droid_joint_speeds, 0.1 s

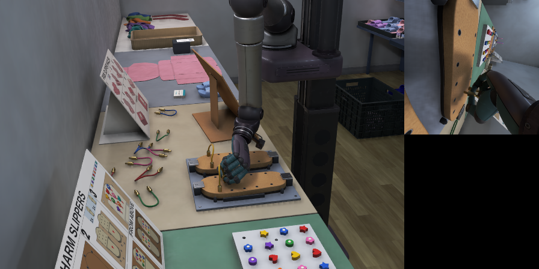R joints -60 74 -1 115 1 -67 -70, 331 391 50, 80 20 -57, -31 95 -9, 0, tips 17 36 105, 19 56 107, 7 44 66, -10 40 59, -21 39 53. Torso joints 825. Base. Camera 495 1451 689, -10 -90 -42, -99 13 -4

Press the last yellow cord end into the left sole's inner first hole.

[0.00, -0.09, 0.00, 0.07, 0.00, 0.03, 0.00, 1.00, 0.000, 0.000, 0.000, 0.000, 0.000, 0.000, 0.000, 0.000, 0.000, 0.000, 0.000, 0.000, 0.000, 0.000, 0.000, 0.000, 0.000, 0.000, 0.00]
